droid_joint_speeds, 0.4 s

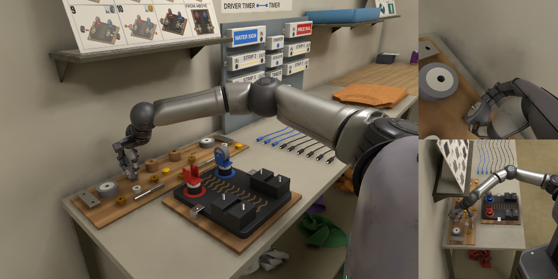R joints 102 38 68 65 -106 -57 57, 676 -244 35, 0 0 -100, 93 -36 0, 36, tips 13 15 104, 20 63 105, 5 63 105, -8 34 49. Torso joints 701. Base. Camera 173 305 426, 38 -83 -40, -92 -40 -5

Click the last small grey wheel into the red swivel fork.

[0.33, 0.42, 0.06, 0.80, -0.13, -0.37, 0.24, 0.74, 0.000, 0.000, 0.000, 0.000, 0.000, 0.000, 0.000, 0.000, 0.000, 0.000, 0.001, -0.002, 0.003, 0.000, 0.000, 0.000]
